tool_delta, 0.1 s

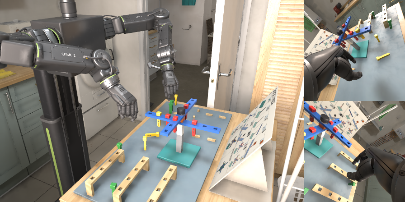R -88 391 708, -2 100 1, 87 3 -49, 16, tips 13 20 104, 13 60 106, 5 36 63, -9 34 56, -18 33 50. L 65 457 1019, 0 100 -1, -21 1 98, 18, tips 13 -18 104, 13 -61 105, 5 -36 62, -8 -34 55, -18 -33 49. Base. Camera 1476, -1 43 91, 100 2 0

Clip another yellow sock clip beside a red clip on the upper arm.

R500500500500500500501t501499500i500500500m500500500r500500500l500500500 L473552517500500476499t500500500i500500500m500500500r500500500l500500501 B500500500
